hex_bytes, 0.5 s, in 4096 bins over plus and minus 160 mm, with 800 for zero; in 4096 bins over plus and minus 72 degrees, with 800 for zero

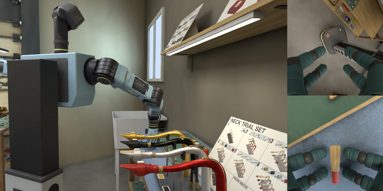R 65 434 1350, 0 100 0, -35 0 -94, 22, tips 19 -19 109, 19 19 109, -19 19 109, -19 -19 109. L -691 111 1418, 43 87 -23, 62 -47 -62, 31, tips 18 23 131, 19 -24 131, -19 -23 131, -19 23 131. Base. Camera 427, 0 7 100, 100 -1 0

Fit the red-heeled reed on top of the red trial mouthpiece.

800800800800800800F948008637FE8007A47FE8007A37FC80085D7FE800800800800800800B99800800800800800800800800800800800800800800800
